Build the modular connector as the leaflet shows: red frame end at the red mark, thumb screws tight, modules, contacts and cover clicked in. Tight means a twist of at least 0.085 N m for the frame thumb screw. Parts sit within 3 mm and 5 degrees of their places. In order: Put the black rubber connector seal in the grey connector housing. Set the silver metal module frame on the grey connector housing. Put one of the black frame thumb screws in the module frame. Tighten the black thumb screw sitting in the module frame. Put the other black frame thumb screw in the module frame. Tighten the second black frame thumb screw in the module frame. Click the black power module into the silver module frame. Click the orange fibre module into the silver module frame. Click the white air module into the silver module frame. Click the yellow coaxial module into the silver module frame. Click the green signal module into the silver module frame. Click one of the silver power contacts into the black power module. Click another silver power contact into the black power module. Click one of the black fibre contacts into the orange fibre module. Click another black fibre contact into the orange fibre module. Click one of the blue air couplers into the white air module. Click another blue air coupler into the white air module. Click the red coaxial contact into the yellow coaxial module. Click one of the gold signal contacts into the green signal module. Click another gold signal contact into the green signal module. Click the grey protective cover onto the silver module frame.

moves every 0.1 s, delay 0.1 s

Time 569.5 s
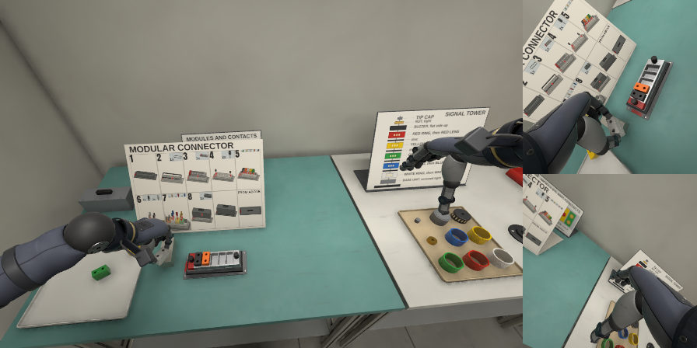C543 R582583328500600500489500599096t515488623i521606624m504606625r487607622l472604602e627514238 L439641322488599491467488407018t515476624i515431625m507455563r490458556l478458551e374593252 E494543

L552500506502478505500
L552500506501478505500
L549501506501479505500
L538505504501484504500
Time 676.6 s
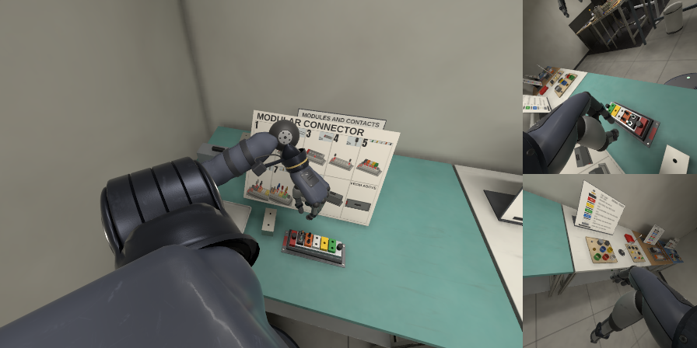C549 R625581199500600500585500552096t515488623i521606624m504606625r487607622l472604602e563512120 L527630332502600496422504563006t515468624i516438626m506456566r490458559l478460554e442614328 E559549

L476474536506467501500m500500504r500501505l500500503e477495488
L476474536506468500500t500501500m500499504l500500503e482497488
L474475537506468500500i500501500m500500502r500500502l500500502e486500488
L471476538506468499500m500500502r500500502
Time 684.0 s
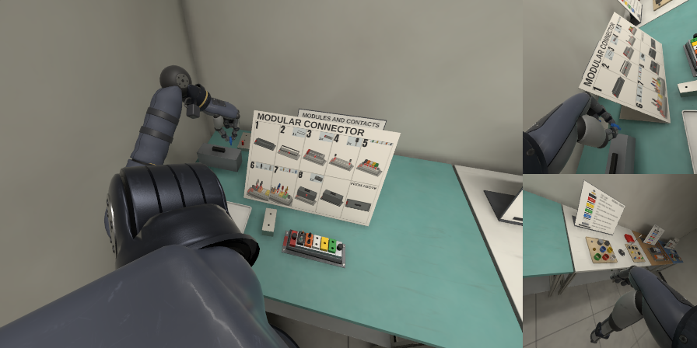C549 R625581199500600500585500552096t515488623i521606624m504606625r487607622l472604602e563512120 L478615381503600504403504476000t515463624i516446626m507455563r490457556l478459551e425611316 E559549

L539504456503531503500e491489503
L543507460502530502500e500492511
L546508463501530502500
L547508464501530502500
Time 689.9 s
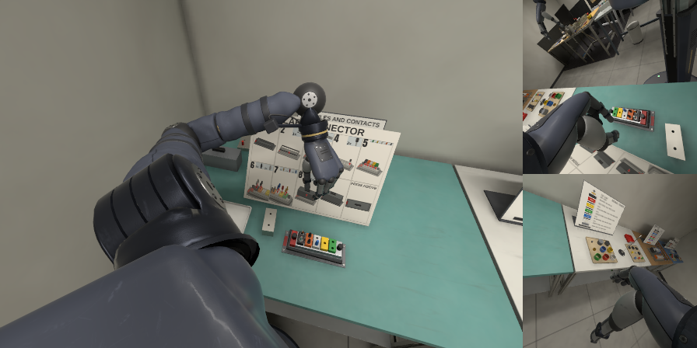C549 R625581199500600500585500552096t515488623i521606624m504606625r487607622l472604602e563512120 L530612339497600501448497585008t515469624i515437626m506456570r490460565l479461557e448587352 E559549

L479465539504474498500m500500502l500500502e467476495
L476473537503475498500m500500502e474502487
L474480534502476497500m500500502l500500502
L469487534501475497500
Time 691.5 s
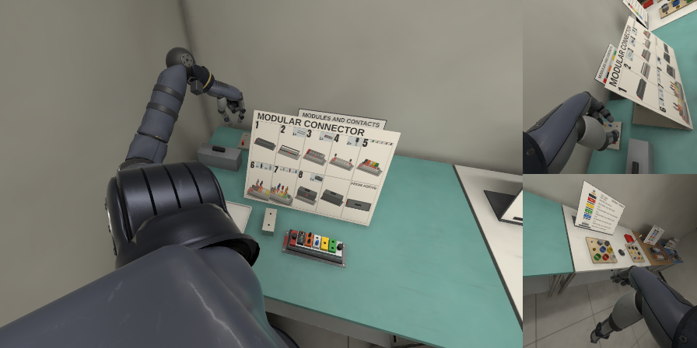C549 R625580199500600500585500552096t515488623i521606624m504606625r487607622l472604602e563512120 L480613406508600497405506468007t515469624i515437626m506456574r490460566l478461560e431599335 E559549

L530532544500507504500
L530531544501501504500
L528529544503492504500
L524526538503487503500
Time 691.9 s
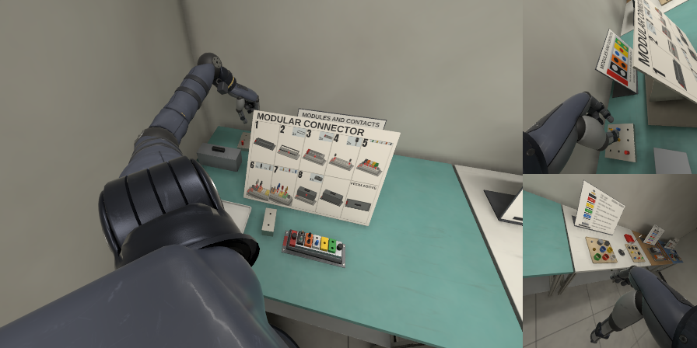C549 R625580199500600500585500552096t515488623i521606624m504606625r487607622l472604602e563512120 L491625425502600497405500468007t515468624i515437626m506456574r490460566l478461560e443589348 E559549

L518524527503488502500
L512519515503492501500
L507512507
L504506503501499500500
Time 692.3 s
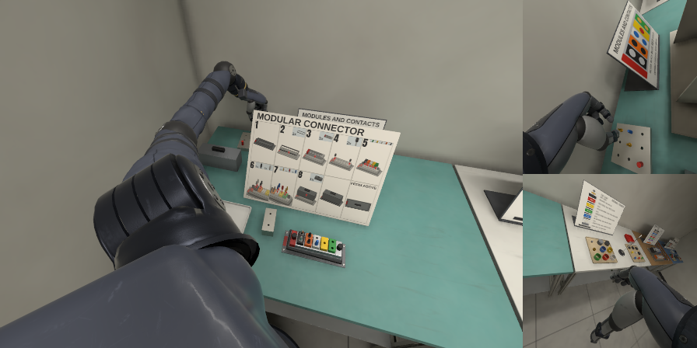C549 R625580199500600500585500552096t515488623i521606624m504606625r487607622l472604602e563512120 L496633433500600499410500456007t515468624i515437626m506456574r490460566l478461560e450590351 E559549

hold
hold
hold
hold
L500510500
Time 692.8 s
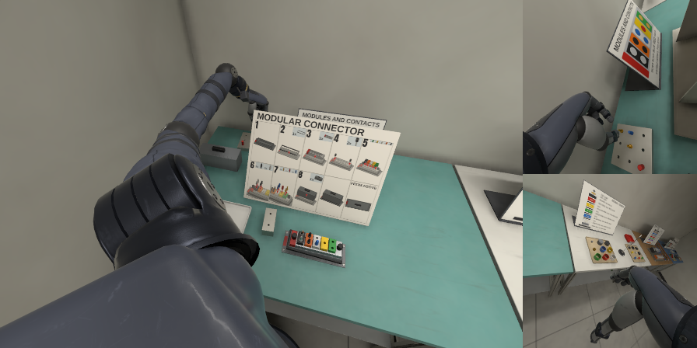C549 R625580199500600500585500552096t515488623i521606624m504606625r487607622l472604602e563512120 L497633434500600500410500456007t515468624i515437626m506456574r490460566l478461560e451590351 E559549

L500520500
L500524500
L500523501
L500523500
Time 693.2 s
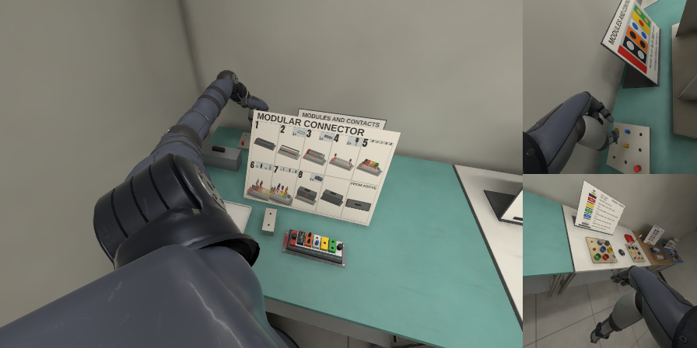C549 R625580199500600500585500552096t515488623i521606624m504606625r487607622l472604602e563512120 L497641434500600500410500456007t515468624i515437626m506456574r490460566l478461560e453593350 E559549

L500523500
L499520500
L500518500
L500516500
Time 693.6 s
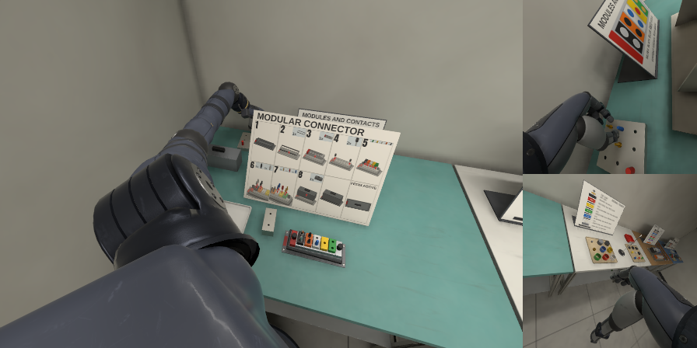C549 R625580199500600500585500552096t515488623i521606624m504606625r487607622l472604602e563512120 L497650434500600500410500456007t515468624i515437626m506456574r490460566l478461560e456596350 E559549

L500514500
L500508500
hold
hold
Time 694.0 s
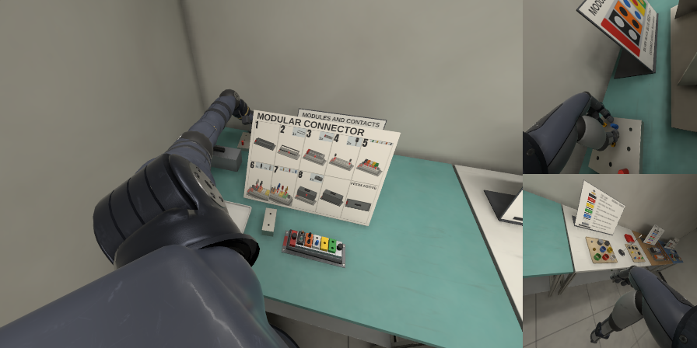C549 R625580199500600500585500552096t515488623i521606624m504606625r487607622l472604602e563512120 L497655434500600500410500456007t515468624i515437626m506456574r490460566l478461560e458596350 E559549

Lt500496500i500506500
Lt500495500i501506500
Lt500495500i501507500
Lt500495500i501507500
Lt500499499i500504499
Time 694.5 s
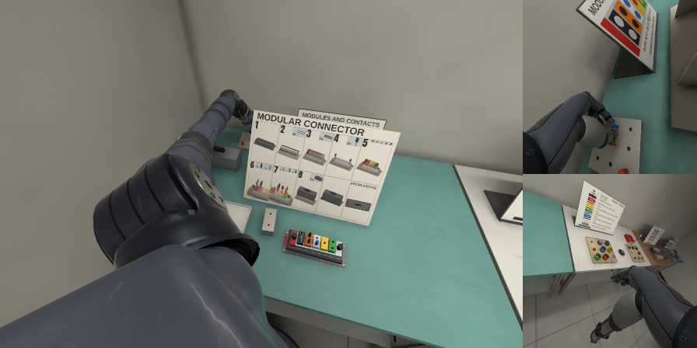C549 R625580199500600500585500552096t515488623i521606624m504606625r487607622l472604602e563512120 L497655434500600500410500456000t515464625i516443626m506456574r490460566l478461560e458596350 E559549

Lt501495498i501506497m500500499l501500499
Lt501490497i502510496m500500497r500500498l501500497
Lt501487496i502511496r500500497
Lt501488496m500500497r500500497l501500497
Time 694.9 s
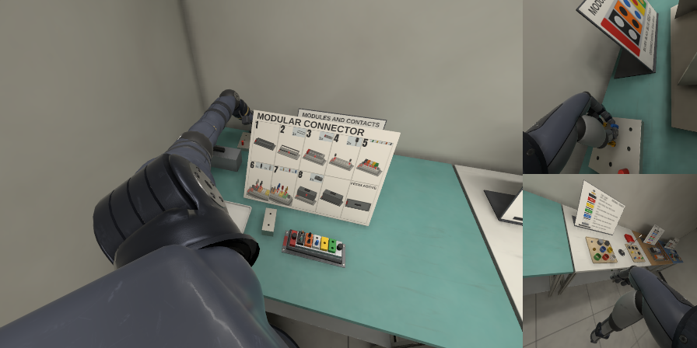C549 R625580199500600500585500552096t515488623i521606624m504606625r487607622l472604602e563512120 L497655434500600500410500456000t515463624i516445626m506456572r490460564l479461558e458596350 E559549

L500496500i502512495m500500497r500500497
L500492500m500500497r500500497l500500498
L500489500i502512496m500500497r500500497l500500498
L500489500
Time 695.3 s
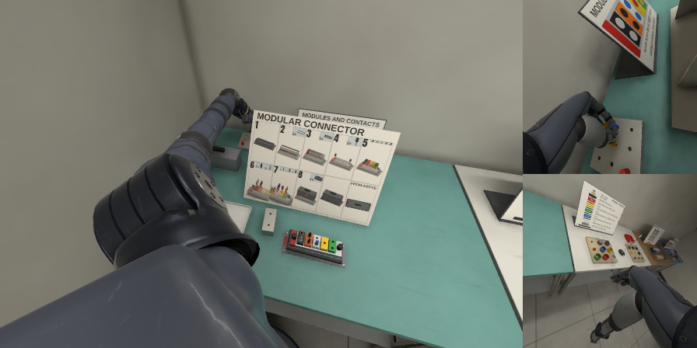C549 R625580199500600500585500552096t515488623i521606624m504606625r487607622l472604602e563512120 L496653434500600500410500456000t515463624i516445625m506456568r491460561l479461555e457596350 E559549

L500492500m500500497r500499497l500499498
L500496500
L500498500m500500497l500499498
Lr499499499
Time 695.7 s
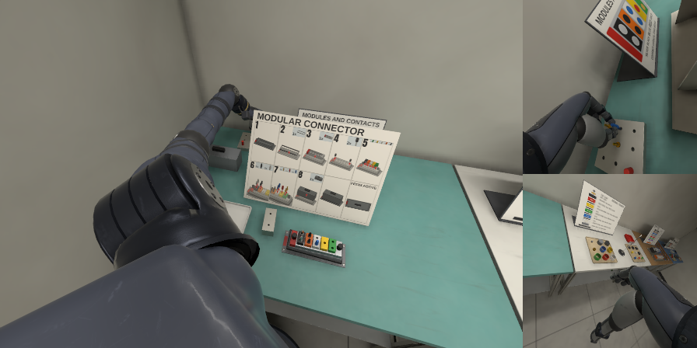C549 R625580199500600500585500552096t515488623i521606624m504606625r487607622l472604602e563512120 L497650434500600500410500456000t515463624i517445626m507456565r491460558l479460552e456595350 E559549

hold
Lt502489497m500499499r499499499l500499499
L500498500
L500484500
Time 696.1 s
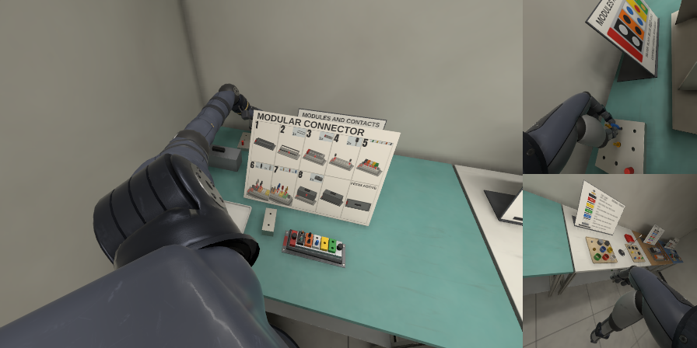C549 R625580199500600500585500552096t515488623i521606624m504606625r487607622l472604602e563512120 L497650434500600500410500456000t515463624i517445626m507455563r490459556l478459551e456595350 E559549

L500469500r500498499
L500459499
L498457496
L488459486499505499500
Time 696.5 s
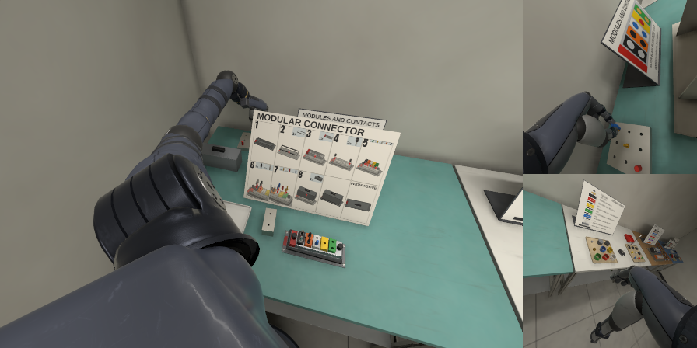C549 R625580199500600500585500552096t515488623i521606624m504606625r487607622l472604602e563512120 L496634433500600500410500456000t515463624i517445626m507455563r490457556l478458551e450591350 E559549

L478463474499510497500
L471467464499513496500
L468471458498514496500
L470479453498513496500
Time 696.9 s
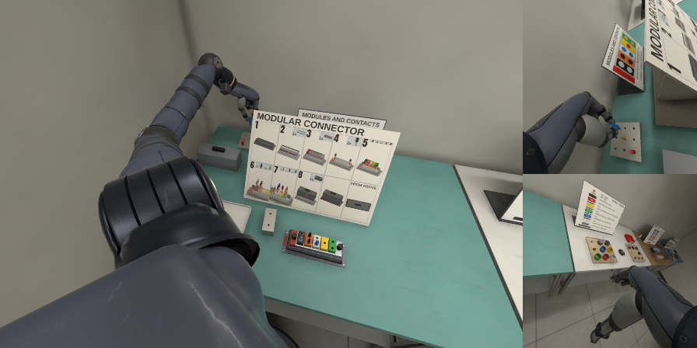C549 R625580199500600500585500552096t515488623i521606624m504606625r487607622l472604602e563512120 L486620419505600499404504472000t515463624i517445626m507455563r490457556l478458551e436591344 E559549

L474488449499511497500
L479499445500507498500
L483508443501504498500
L488515442502503498500
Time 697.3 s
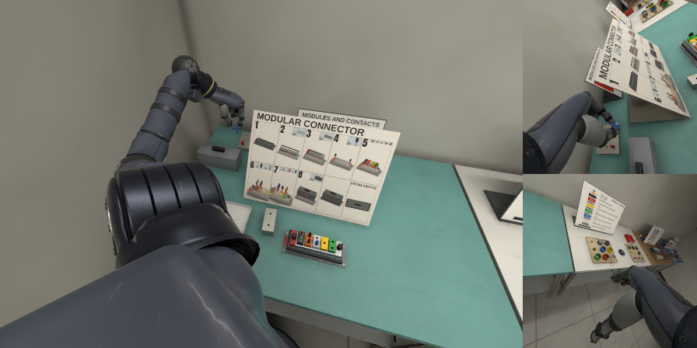C549 R625580199500600500585500552096t515488623i521606624m504606625r487607622l472604602e563512120 L477618396508600500402508483000t515463624i517445626m507455563r490457556l478458551e428604327 E559549

L494518442502503499500
L504519443502507499500
L514519445502512500500
L527518450502517500500
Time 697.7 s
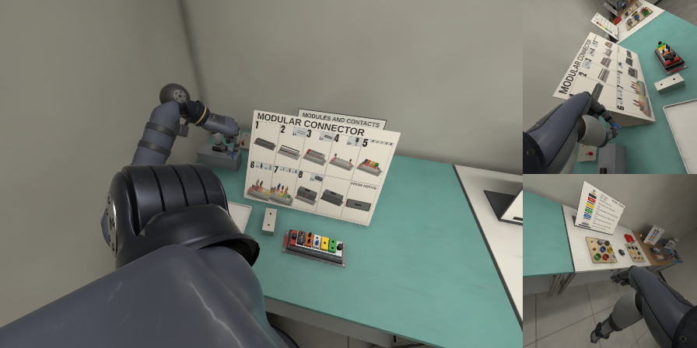C549 R625580199500600500585500552096t515488623i521606624m504606625r487607622l472604602e563512120 L477624375510599504401510491000t515463624i517445626m507455563r490457556l478458551e425613311 E559549

L537516456502521501500
L544515462502525501500
L549513467501527501500
L552512469501528501500
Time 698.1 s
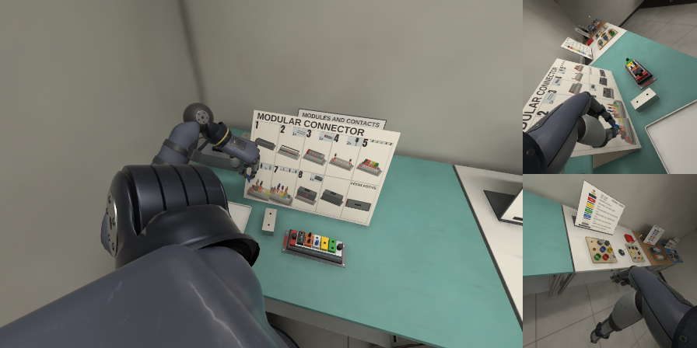C549 R625580199500600500585500552096t515488623i521606624m504606625r487607622l472604602e563512120 L496631356508600504404507528000t515463624i517445626m507455563r490457556l478458551e427617307 E559549

L552512470502528501500
L552512470502528501500
L552511469502527501500
L551510467501525501500e536502530
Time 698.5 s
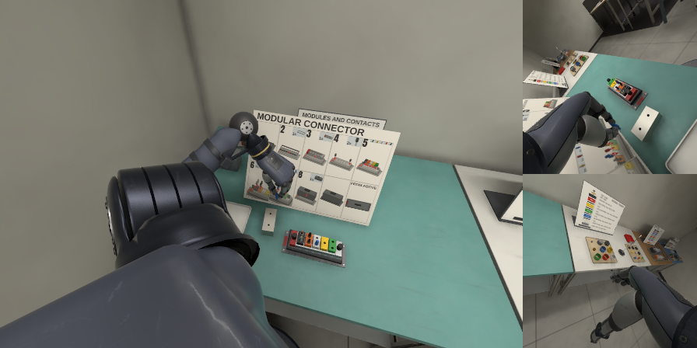C549 R625580199500600500585500552096t515488623i521606624m504606625r487607622l472604602e563512120 L517636343507600504423503564000t515463624i517445626m507455563r490457556l478458551e436616320 E559549

L549509465499522502500e542506524
L544507461496515503500e543510514
L538505458493508504500
L528507465494504503500
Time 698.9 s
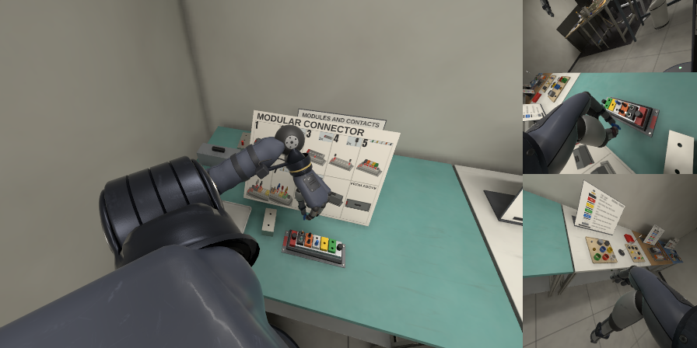C549 R625581199500600500585500552096t515488623i521606624m504606625r487607622l472604602e563512120 L536639326502600498440503580000t515463624i517445626m507455563r490457556l478458551e453620327 E559549

L517510477496501502500
L509508488497500500500
L504504495
hold
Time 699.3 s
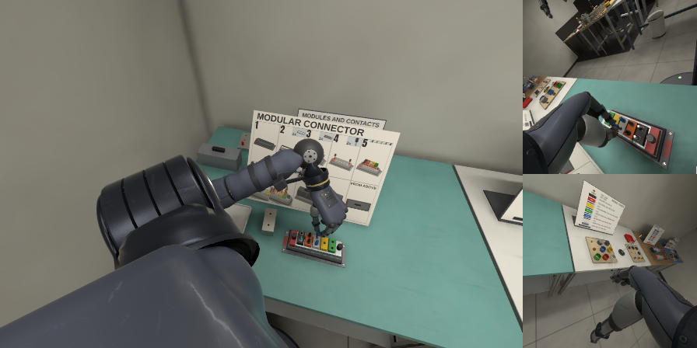C549 R625581199500600500585500552096t515488623i521606624m504606625r487607622l472604602e563512120 L541642320500600494441505581000t515463624i517445626m507455563r490457556l478458551e458622326 E559549

hold
hold
L501501500500500501500
L501502501
L500504501
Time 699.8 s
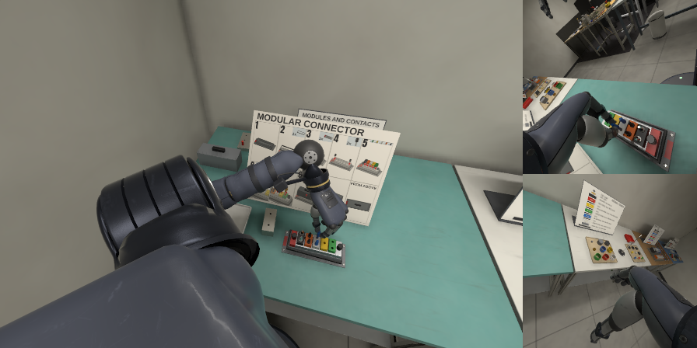C549 R625581199500600500585500552096t515488623i521606624m504606625r487607622l472604602e563512120 L541643319499600494441505581000t515463624i517445626m507455563r490457556l478458551e459622326 E559549

L500505500
hold
L500501500
hold
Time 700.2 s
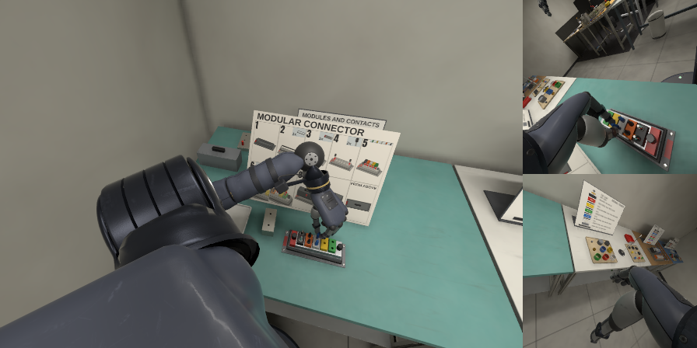C549 R625581199500600500585500552096t515488623i521606624m504606625r487607622l472604602e563512120 L541644320499600494441505580000t515463624i517445626m507455563r490457556l478458551e458622326 E559549

hold
hold
L500504500
L500508500
L499509500
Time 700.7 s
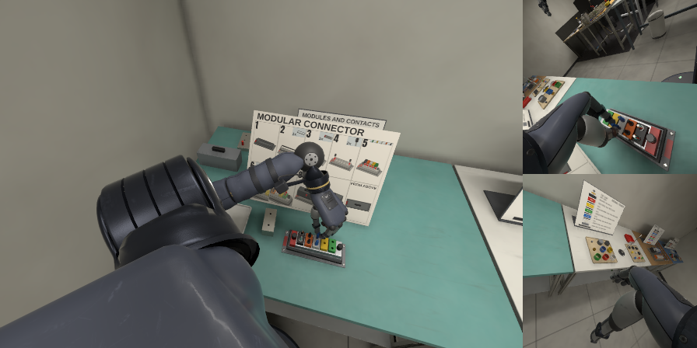C549 R625581199500600500585500552096t515488623i521606624m504606625r487607622l472604602e563512120 L541646320499600494441505581000t515463624i517445626m507455563r490457556l478458551e458623325 E559549

L500508500
L500506500
L500504500
L500501500
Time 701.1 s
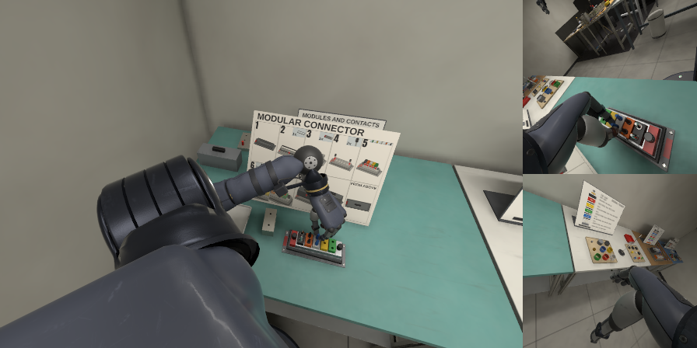C549 R625581199500600500585500552096t515488623i521606624m504606625r487607622l472604602e563512120 L541648320500600494441505581000t515463624i517445626m507455563r490457556l478458551e458623325 E559549

L500498500
L500498500
L500498500
hold
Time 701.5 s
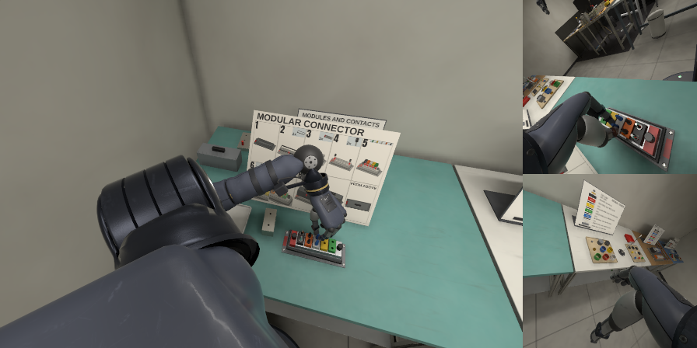C549 R625581199500600500585500552096t515488623i521606624m504606625r487607622l472604602e563512120 L541647319499600494441505580000t515463624i517445626m507455563r490457556l478458551e458623325 E559549

hold
Lt502492497i501509497
L500496501t500497499i500503499
L497483502t500501500i500499500
L492472506501499500500t500502500i500498500e498495507
L476479518501495499500t500504500i500496500e479492502
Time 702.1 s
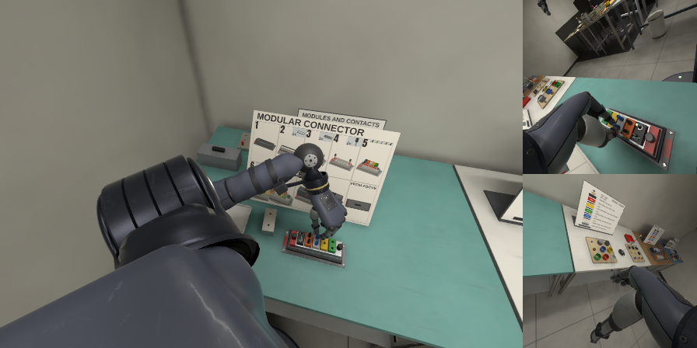C549 R625581199500600500585500552096t515488623i521606624m504606625r487607622l472604602e563512120 L540642320499600494441504580000t515463624i516445626m507455563r490457556l478458551e457621327 E559549

L460493529500491498500t500506500i499492500m500502503r500502504l500501504e458490493
L451499534499483498500m500501504l500501503e448491481
L449499534499475498500m500501507r500502507l501502506e450494469
L450499533500470499500m500500506l500501503e456497461
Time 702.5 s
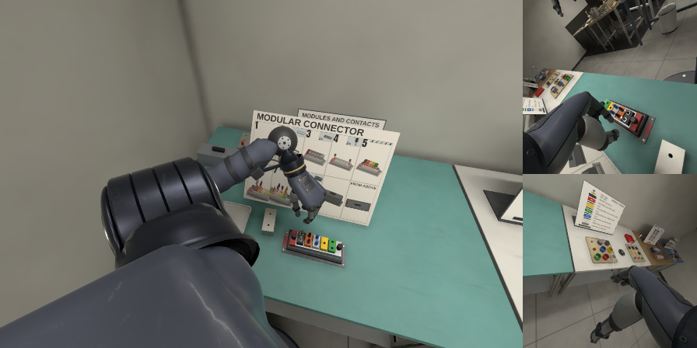C549 R625581199500600500585500552096t515488623i521606624m504606625r487607622l472604602e563512120 L524638332504600494426507567007t515469624i516437626m507456566r490459559l478459554e438618319 E559549

L450499532500468500500r500500504l500500503e464499458
L450499532499467500500m500500502r500500502l500500502e473501458
L450500532498467499500m500500502r500500502
L449500533498468499500m500500502r500500502
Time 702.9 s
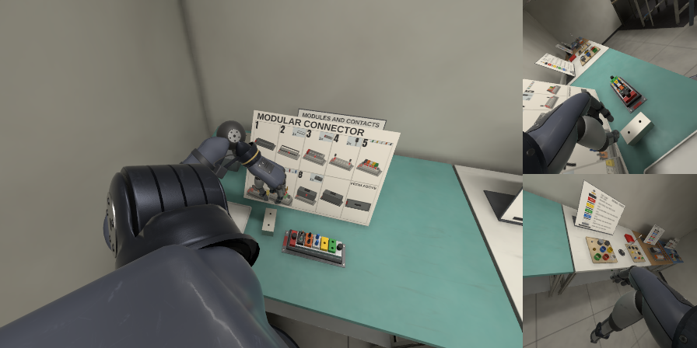C549 R625581199500600500585500552096t515488623i521606624m504606625r487607622l472604602e563512120 L502637346508600496404509526008t515469624i516436626m507457572r490460564l478460558e426618301 E559549

L449500533498468499500m499500502l501500501
L451500534498468500500
L454500537497469500500m500500501
L461500544497474500500
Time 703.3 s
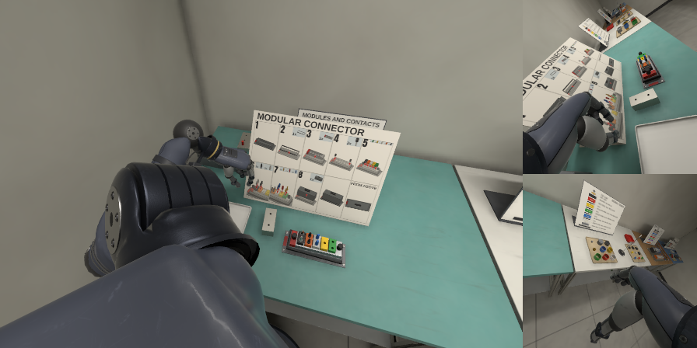C549 R625581199500600500585500552096t515488623i521606624m504606625r487607622l472604602e563512120 L481637360512599497403511480008t515469624i516436626m506457574r490460566l479461559e422618292 E559549

L471501550498480501500
L485501556499488503500
L497501559500496504500
L509502559500503505500
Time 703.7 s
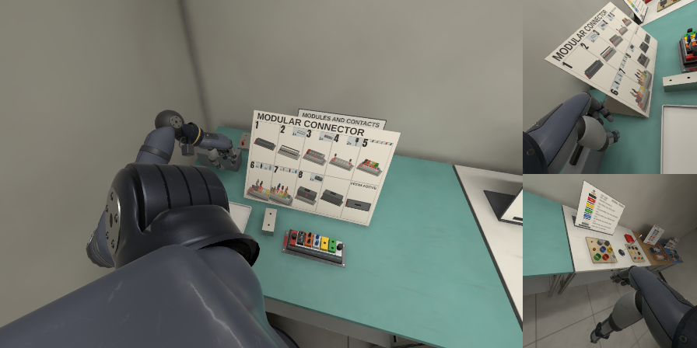C549 R625580199500600500585500552096t515488623i521606624m504606625r487607622l472604602e563512120 L470636382511599497410509456008t515469624i516436626m506457574r490459566l479461559e424614307 E559549

L516502558500508506500
L519503558501509506500
L519505557501509505500
L515513555502505504500
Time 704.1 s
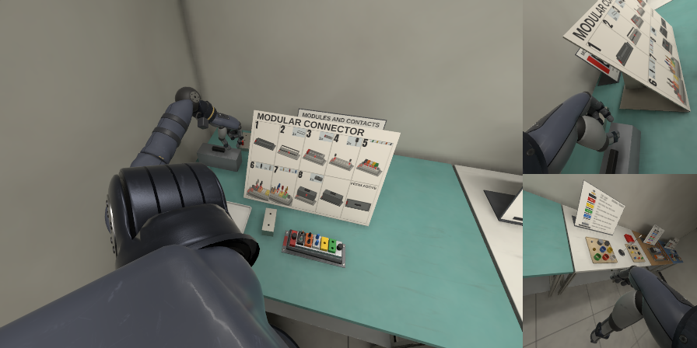C549 R625581199500600500585500552096t515488623i521606624m504606625r487607622l472604602e563512120 L476638407503600496406502467008t515469624i516436626m506457574r490459566l479461559e432602333 E559549

L510520551503500503500
L505524538503496502500
L501521525503495501500
L500515514503496500500
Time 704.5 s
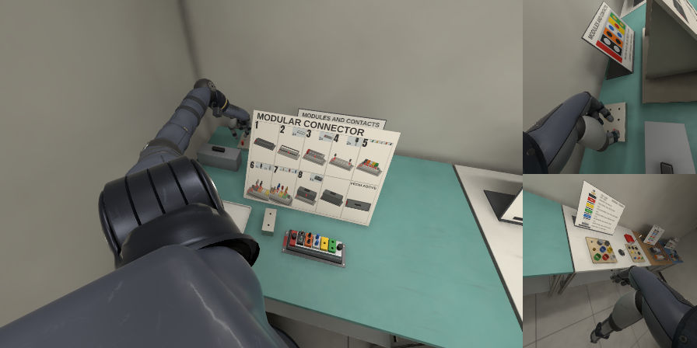C549 R625581199500600500585500552096t515488623i521606624m504606625r487607622l472604602e563512120 L479646425500600498406499466008t515469624i516436626m506457574r490459566l479461559e444596345 E559549

L500508506
L500503502
hold
hold
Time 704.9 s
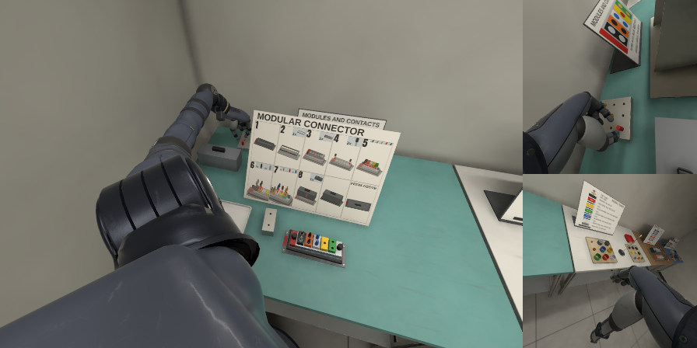C549 R625581199500600500585500552096t515488623i521606624m504606625r487607622l472604602e563512120 L479648429500600500407500464008t515469624i516436626m506457574r490459566l479461559e445596345 E559549

hold
L500509500
L500517501
L501518501
L501513500
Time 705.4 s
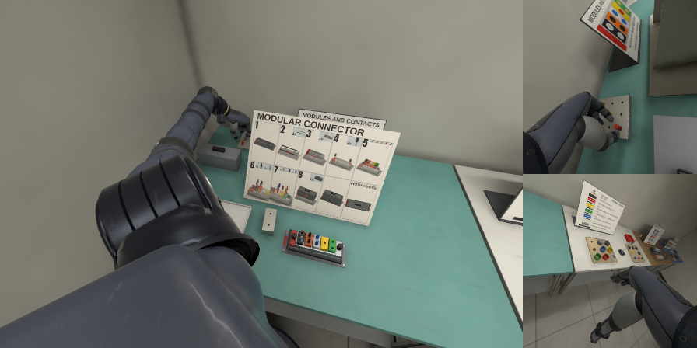C549 R625581199500600500585500552096t515488623i521606624m504606625r487607622l472604602e563512120 L480653429500600500407500464008t515469624i516436626m506457574r490459566l479461559e448597346 E559549

L500508499
hold
hold
hold
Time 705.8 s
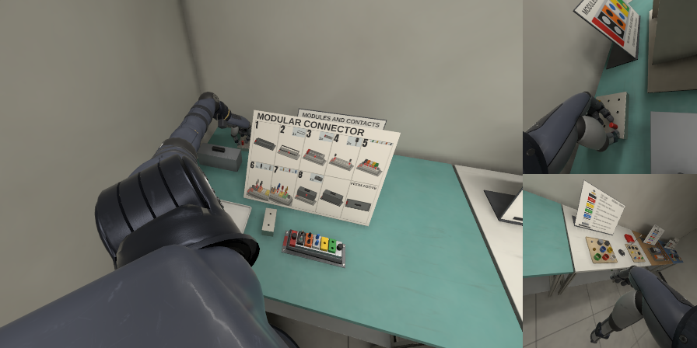C549 R625581199500600500585500552096t515488623i521606624m504606625r487607622l472604602e563512120 L480656429500600500407500464008t515469624i516436626m506457574r490459566l479461559e448598346 E559549

Lt499496500i500505500
Li500506500
Lt500496500i501507500
Lt500496500i501507500
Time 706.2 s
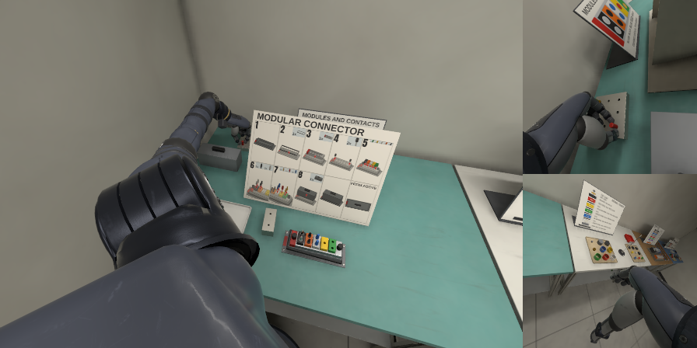C549 R625581199500600500585500552096t515488623i521606624m504606625r487607622l472604602e563512120 L480656429500600500407500464002t515466624i516442626m506457574r490459566l479461559e448598346 E559549

Lt500496500i501507499
Lt501497499i501505498
Lt501493497i501508496m500500498r500500498l500500499
Lt502488496i502512495m500500497r500500497l500500497
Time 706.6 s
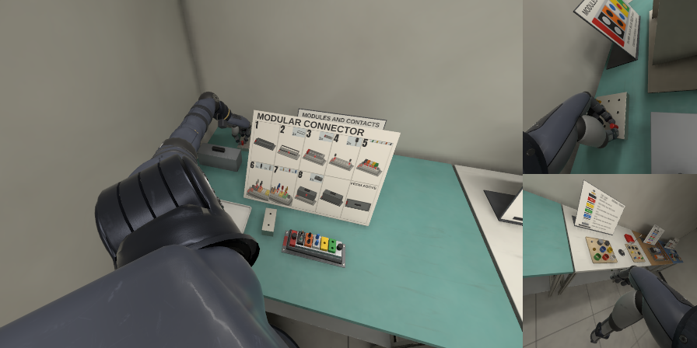C549 R625581199500600500585500552096t515488623i521606624m504606625r487607622l472604602e563512120 L480656429500600500407500464000t515465624i516444626m506457574r490459566l479461559e448598346 E559549

L500499500i502511496m500500497r500500497
L500496500m500500497r500500497l501500498
L500492500t500493498i501508498m500500497r500500497l501499498
L500489500t500496499i500505499m500500497r500500497l500499498
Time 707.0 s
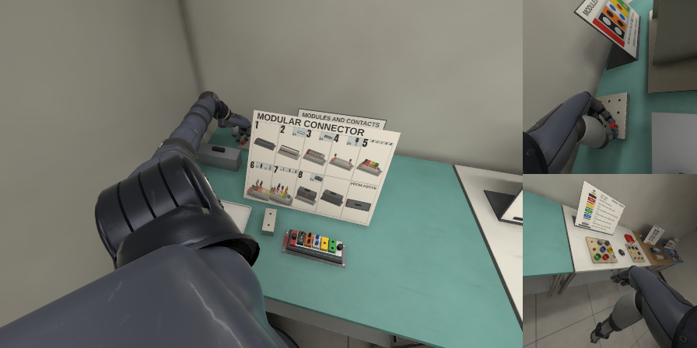C549 R625581199500600500585500552096t515488623i521606624m504606625r487607622l472604602e563512120 L480654429500600500407500464000t515464624i516444626m507456570r490460562l479460556e448598346 E559549

L500489500m500500497r500500497l500500498
L499492500i501506498r500499498l500500499
L499496500
hold
